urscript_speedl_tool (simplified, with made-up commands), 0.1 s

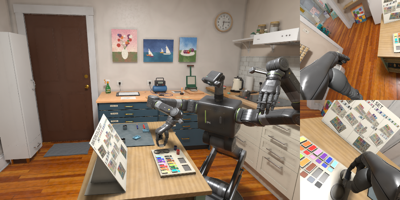R 76 555 1074, -4 99 -13, -95 -8 -29, 15, tips 15 25 125, 15 66 126, 7 45 63, -10 43 56, -22 41 51. L 534 234 816, 0 100 0, 67 0 74, 96, tips 15 12 123, 21 -106 124, 4 -106 125, -13 -107 122, -28 -104 102. Base. Camera 632, 0 23 97, 100 0 0

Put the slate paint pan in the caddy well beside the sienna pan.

right: speedl(in_tool([0.186, -0.055, 0.079, -0.02, 0.02, 0.29]), a=5)
right: rq_move(254)
right: set_thumb([0.000, 0.000, 0.000])
right: set_index([0.000, 0.000, 0.000])
right: set_middle([0.000, 0.000, 0.010])
right: set_ring([0.000, 0.000, 0.000])
right: set_little([0.000, 0.000, 0.000])
left: speedl(in_tool([-0.006, 0.002, 0.001, 0.00, 0.00, 0.00]), a=5)
left: rq_move(0)
left: set_thumb([0.000, 0.000, 0.000])
left: set_index([0.000, 0.000, 0.000])
left: set_middle([0.000, 0.000, 0.000])
left: set_ring([0.000, 0.000, 0.000])
left: set_little([0.000, 0.000, 0.000])
set_base([0.000, 0.000, 0.00])
